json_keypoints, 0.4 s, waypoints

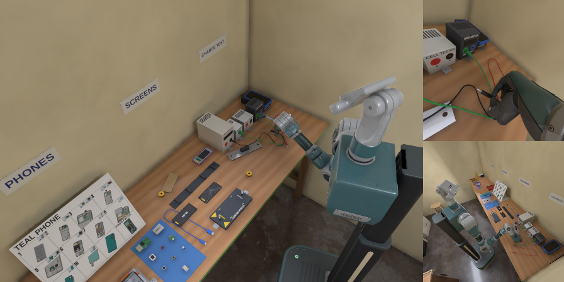R 368 -466 63, 17 -1 -99, -8 -100 -1, 0, tips 17 37 106, 19 51 108, 7 45 62, -10 43 56, -22 42 51. Base. Camera 211 694 1226, 29 -63 -72, -93 -35 -7
{"arm": {"points": [347.4, -465.8, 181.7, 368.7, -456.5, 63.5, 367.0, -476.4, 63.3], "thumb": [16.9, 37.2, 106.4], "index": [19.0, 51.5, 108.1], "middle": [6.5, 44.7, 62.3], "ring": [-10.1, 43.1, 56.1], "little": [-22.2, 41.9, 51.2]}, "base": [0.0, 0.0, 0.000]}

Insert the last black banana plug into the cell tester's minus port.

{"arm": {"points": [394.2, -488.7, 156.2, 408.3, -483.7, 36.7, 400.0, -502.2, 36.7], "thumb": [18.2, 43.7, 102.9], "index": [21.0, 44.5, 103.2], "middle": [6.5, 44.8, 62.2], "ring": [-10.1, 43.3, 55.8], "little": [-21.7, 41.6, 51.7]}, "base": [0.1, -0.1, 0.000]}
